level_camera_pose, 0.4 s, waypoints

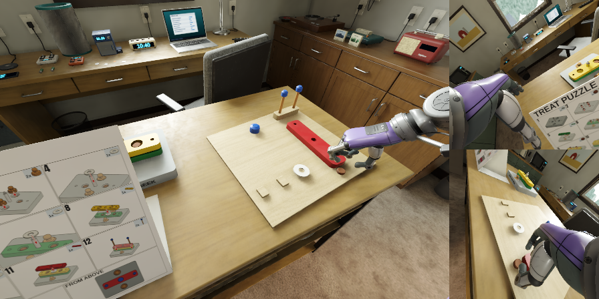R 332 394 329, 0 100 0, -93 0 36, 21, tips 16 22 107, 17 72 108, 6 44 74, -10 40 66. L -512 92 44, 0 100 0, 46 0 -89, 96, tips 15 12 123, 21 -106 124, 4 -106 125, -13 -107 122. Base. Head -27 45. Camera 439, 0 71 70, 100 0 0
R583599332500600500407500536021t500500500i500500500m500500500r500500500 L372523261500600500546500411096t500500500i500500500m500500500r500500500 B500500500 E500500

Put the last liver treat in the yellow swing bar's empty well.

R583608333500600500407500536021r500500499
